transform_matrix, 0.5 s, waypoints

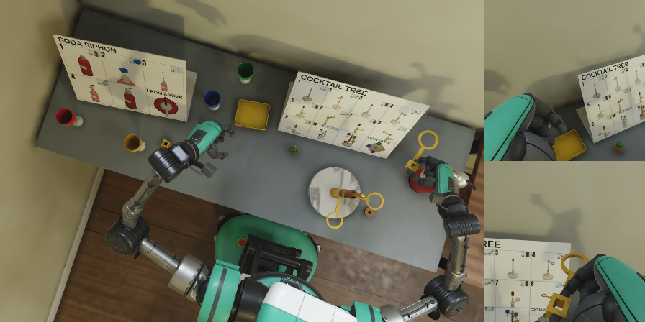R 561 -230 329, 15 49 -86, 96 -27 1, 10, tips 16 30 124, 15 65 125, 6 45 63, -10 43 55, -22 42 51. L 460 301 402, -1 -50 -86, -100 1 1, 25, tips 14 -19 124, 15 -75 125, 7 -44 75, -10 -40 66, -22 -39 59. Base. Camera 368 242 1414, 6 1 -100, 29 -96 1
right matrix: 0.226 0.963 0.148 0.561 0.832 -0.270 0.485 -0.230 0.507 0.013 -0.862 0.329; gripper: 0.010; thumb: 0.016 0.030 0.124; index: 0.015 0.065 0.125; middle: 0.006 0.045 0.063; ring: -0.010 0.043 0.055; little: -0.022 0.042 0.051
left matrix: -0.007 -1.000 -0.011 0.460 -0.864 0.012 -0.504 0.301 0.504 0.006 -0.864 0.402; gripper: 0.025; thumb: 0.014 -0.019 0.124; index: 0.015 -0.075 0.125; middle: 0.007 -0.044 0.075; ring: -0.010 -0.040 0.066; little: -0.022 -0.039 0.059
base: 0.000 0.000 0.000

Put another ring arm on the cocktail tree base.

right matrix: -0.010 1.000 0.000 0.442 0.861 0.009 0.508 -0.156 0.508 0.005 -0.861 0.389; gripper: 0.000; thumb: 0.016 0.047 0.118; index: 0.018 0.047 0.119
left matrix: -0.007 -1.000 -0.011 0.460 -0.864 0.011 -0.503 0.301 0.503 0.006 -0.864 0.402; gripper: 0.026; thumb: 0.015 -0.019 0.124; little: -0.021 -0.039 0.059
